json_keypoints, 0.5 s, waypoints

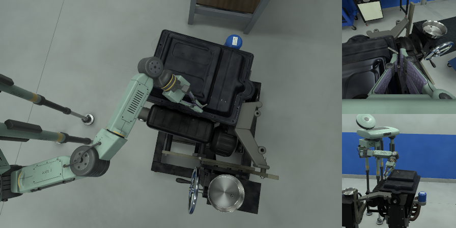R 387 734 1020, 74 33 -58, 41 -91 0, 4. Camera 476 552 1885, -14 9 -99, 56 83 0
{"arm": {"points": [298.2, 694.1, 1089.7, 382.6, 745.1, 1020.3, 392.4, 723.3, 1020.3]}}

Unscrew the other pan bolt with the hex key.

{"arm": {"points": [336.7, 650.3, 1090.6, 382.8, 736.6, 1020.3, 399.3, 725.4, 1020.3]}}
